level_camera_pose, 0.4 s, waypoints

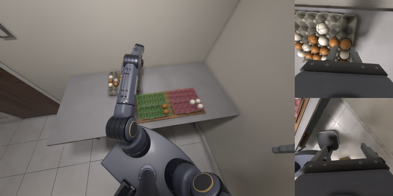R 528 411 -8, 0 100 0, 82 0 -57, 110. L -115 673 732, -22 97 -3, 96 22 15, 44. Base. Head 35 58. Camera 1567, 0 85 53, 100 0 0
R632603248500600500582500443110 L471668433478597497596522515044 B500500500 E500500

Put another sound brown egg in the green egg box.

L471677433478597496596522516044
